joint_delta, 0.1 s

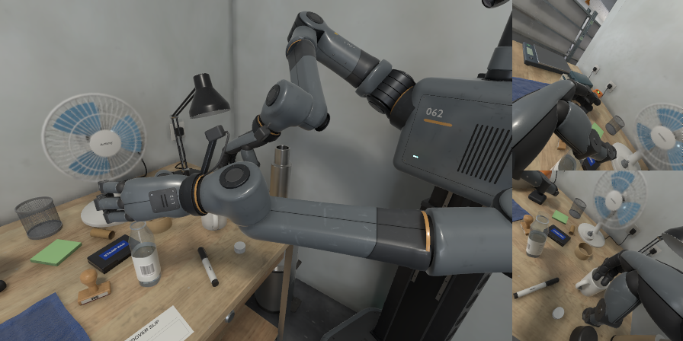R joints 123 74 -126 128 77 -81 132, 533 -255 1105, -1 0 -100, 50 -86 0, 52, tips 17 12 123, 27 81 125, 6 81 124, -16 81 121. L joints 75 13 -72 51 11 -10 148, 757 -221 1164, 16 -95 -28, -99 -16 0, 75, tips 17 -1 123, 28 -92 124, 6 -92 125, -17 -92 121. Torso joints 725. Camera 751 221 1377, -44 -79 -43, -88 48 2

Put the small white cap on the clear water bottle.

R498498500500498501502500t500500500i500500500m500500500r500500500 L500498500496500502499501t500500500i500500500m500500500r500500500
